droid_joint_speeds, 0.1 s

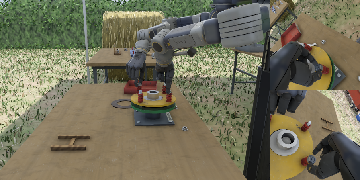R joints 39 82 -99 91 89 -45 -13, 504 -55 153, 0 -1 -100, 46 89 -1, 14, tips 15 26 124, 15 67 126, 6 43 73, -10 40 65, -21 39 58. L joints 43 84 -102 99 114 -56 -60, 386 63 153, 0 -1 -100, 26 97 -1, 4, tips 15 -34 124, 15 -62 125, 7 -44 68, -10 -41 61, -21 -40 55. Torso joints 642. Base. Camera 552 992 424, -3 -96 -28, -100 3 -1

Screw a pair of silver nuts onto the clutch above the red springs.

[-0.24, -0.46, 0.72, -0.69, 0.55, -1.15, -2.00, 0.86, 0.000, 0.000, 0.000, 0.000, 0.000, 0.000, 0.000, 0.000, 0.000, 0.000, 0.000, 0.000, 0.000, 0.000, 0.000, -0.51, -0.03, 0.21, -0.61, 0.34, -1.02, -1.30, 1.00, 0.000, 0.000, 0.000, 0.000, 0.000, 0.000, 0.000, -0.001, -0.009, 0.000, -0.010, -0.009, 0.000, 0.000, 0.000, -0.021, 0.000, 0.000, 0.00]
